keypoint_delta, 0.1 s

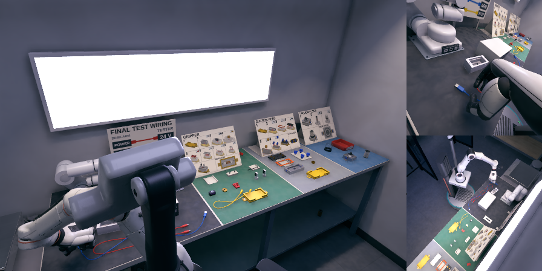R -521 875 700, -17 98 13, 62 0 79, 8, tips 25 45 154, 25 88 157, 9 62 105, -14 57 93, -30 56 84. Base. Camera 921, 1 42 91, 100 -2 0

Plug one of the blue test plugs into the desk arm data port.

R496502505501499501503499500t500500499i500500500m500500500r499500500l501500500 B500500500
